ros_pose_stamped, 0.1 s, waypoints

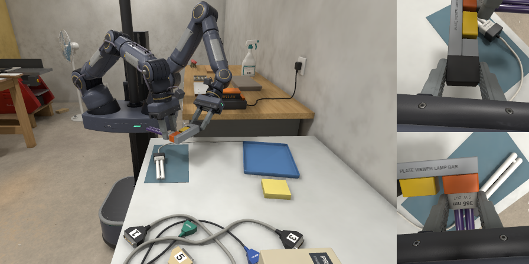R 485 265 119, 8 16 -98, 83 -55 -3, 36. L 402 363 121, 60 -44 -68, -59 -81 0, 40. Camera 1281 384 479, -91 -2 -40, -2 100 1
right_pose: {position: {x: 0.4854, y: 0.2651, z: 0.1191}, orientation: {x: -0.878, y: -0.471, z: -0.072, w: 0.053}}
right_gripper: {position: 0.0364}
left_pose: {position: {x: 0.4021, y: 0.3627, z: 0.1215}, orientation: {x: 0.870, y: -0.285, z: 0.383, w: 0.125}}
left_gripper: {position: 0.0403}

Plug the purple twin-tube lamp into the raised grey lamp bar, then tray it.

right_pose: {position: {x: 0.4873, y: 0.2680, z: 0.1201}, orientation: {x: -0.876, y: -0.472, z: -0.079, w: 0.061}}
right_gripper: {position: 0.0267}
left_pose: {position: {x: 0.4004, y: 0.3579, z: 0.1214}, orientation: {x: 0.864, y: -0.298, z: 0.382, w: 0.136}}
left_gripper: {position: 0.0000}
